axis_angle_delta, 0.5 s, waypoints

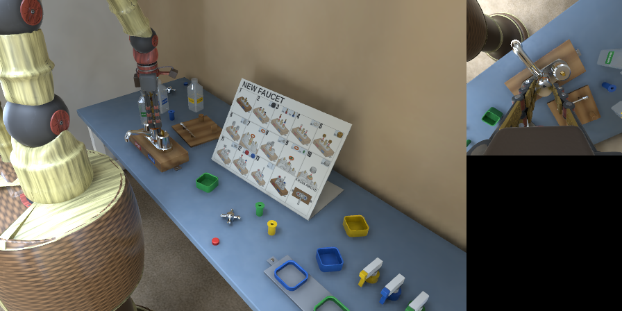R 425 233 137, 0 0 -100, 54 84 0, 36. Base. Camera -101 -818 809, 52 62 -59, 77 -64 0

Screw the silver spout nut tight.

position: 0.0 0.3 0.0; rotation: 0.00 0.00 -1.00 65.8; gripper: 0.0
base: 0.0 0.0 0.0
